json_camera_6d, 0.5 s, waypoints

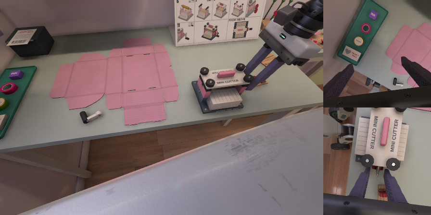R 282 -87 456, -21 56 80, -16 -83 54, 37. L -443 -143 298, 0 54 84, 65 -64 41, 128. Base. Head -19 57. Camera 390, 0 -54 -84
{"right": {"position": [0.282, -0.087, 0.456], "rotation": [-0.965, 0.013, -0.260, -0.156, -0.829, 0.537], "gripper": 0.037}, "left": {"position": [-0.443, -0.143, 0.298], "rotation": [-0.759, -0.545, 0.355, 0.651, -0.637, 0.413], "gripper": 0.128}, "base": [0.000, 0.000, 0.000], "head": [-0.340, 0.995]}

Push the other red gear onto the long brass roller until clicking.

{"right": {"position": [0.325, -0.123, 0.460], "rotation": [-0.948, 0.318, -0.010, -0.276, -0.807, 0.522], "gripper": 0.045}, "left": {"position": [-0.443, -0.143, 0.298], "rotation": [-0.759, -0.545, 0.355, 0.651, -0.637, 0.413], "gripper": 0.128}, "base": [0.000, 0.000, -0.001], "head": [-0.339, 0.994]}
